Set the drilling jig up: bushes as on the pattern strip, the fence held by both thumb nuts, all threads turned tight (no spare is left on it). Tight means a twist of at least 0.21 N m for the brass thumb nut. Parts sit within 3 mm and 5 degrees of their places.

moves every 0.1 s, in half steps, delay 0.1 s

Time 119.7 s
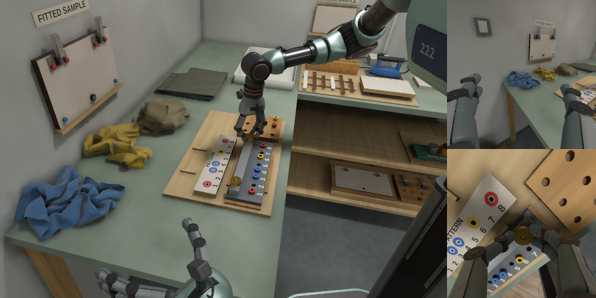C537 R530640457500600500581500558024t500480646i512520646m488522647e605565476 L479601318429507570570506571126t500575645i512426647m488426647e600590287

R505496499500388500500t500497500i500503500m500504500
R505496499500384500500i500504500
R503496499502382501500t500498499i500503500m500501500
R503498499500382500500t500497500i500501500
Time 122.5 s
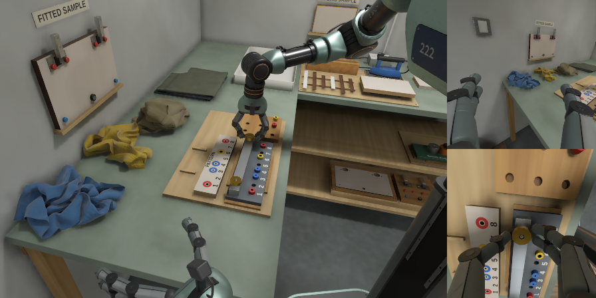C537 R530640457500600500600500506034t500474645i512525646m488526647e605565477 L479601318429507570570506571126t500575645i512426647m488426647e600590287

hold
hold
R503498499502506501500t500504500i500496500m500495500
R503498499502512501500t500505500
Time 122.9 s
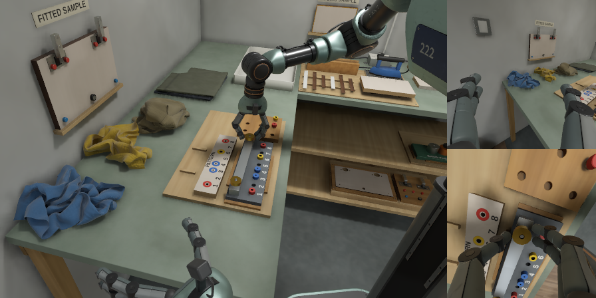C537 R530640457500600500599500512034t500474645i512525646m488525647e606565477 L479601318429507570570506571126t500575645i512426647m488426647e600590287

R503498499500520500500t500505500i500496500m500495500
R502498501500532500500t500500499i500496500m500496500
R502498501500564500500t500503499i500499500m500498499
R502498501500594500500t500506498i500497499m500496498
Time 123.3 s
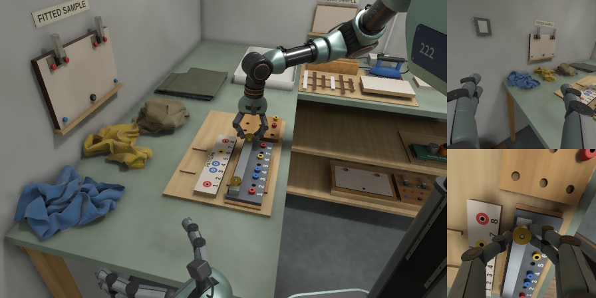C537 R530640457500600500600500492026t500477645i512520646m488521647e606565477 L479601318429507570570506571126t500575645i512426647m488426647e600590287

R502498501500608500500t500505499i500499499m500497498
R503498499500612500500i500498499m500497499
R504496500500616500500t500504499
R504496500500616500500t500505499i500496499m500495499
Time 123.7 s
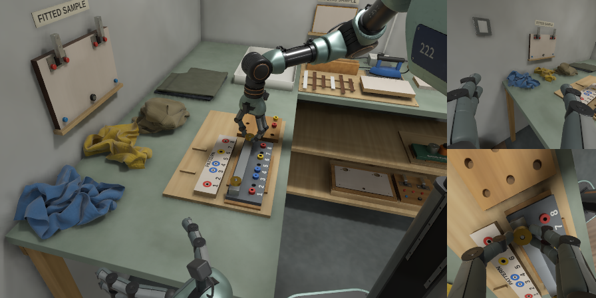C537 R530640457500600500566500425024t500479645i512520646m488520646e606565477 L479601318429507570570506571126t500575645i512426647m488426647e600590287

R503498499500614500500
R504498498500616500500m500494499
R504496498500616500500
R503496499500616500500t500505498i500496499
